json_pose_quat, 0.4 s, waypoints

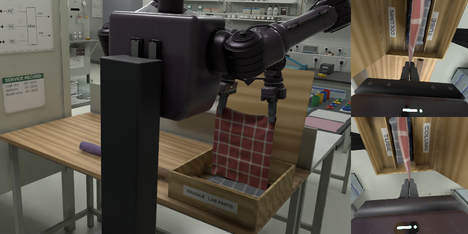R 479 -172 1176, -1 -9 -100, 100 0 -1, 2. L 478 38 1165, 0 12 -99, -100 0 0, 2. Base. Camera -807 -627 1544, 79 54 -28, 58 -82 4
{"right": {"position": [0.479, -0.172, 1.176], "rotation": [0.029, 0.706, 0.707, -0.034], "gripper": 0.002}, "left": {"position": [0.478, 0.038, 1.165], "rotation": [0.042, -0.706, 0.706, 0.043], "gripper": 0.002}, "base": [0.000, 0.000, 0.000]}

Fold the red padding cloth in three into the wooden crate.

{"right": {"position": [0.469, -0.172, 1.160], "rotation": [0.030, 0.706, 0.707, -0.033], "gripper": 0.000}, "left": {"position": [0.470, 0.038, 1.148], "gripper": 0.000}}
